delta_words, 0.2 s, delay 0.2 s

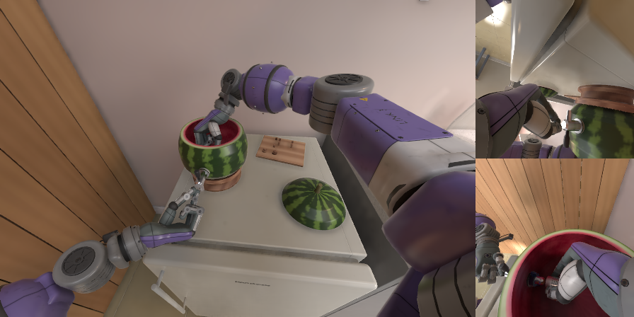R -87 337 405, 11 76 -64, -95 27 15, 9, tips 15 28 124, 16 60 125, 7 45 63, -10 43 56. L -105 343 262, 41 -35 84, -77 -63 11, 0, tips 15 -38 124, 18 -49 125, 6 -44 68, -10 -41 61. Base. Head -33 41. Camera 452, 0 66 76, 100 0 0

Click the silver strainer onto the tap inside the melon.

R near 3 tipaway 0 close 9t501514496i502487496m500500500r500500500 L away 1 open 1t500497498i500500500m500500501r500500500 B500500500
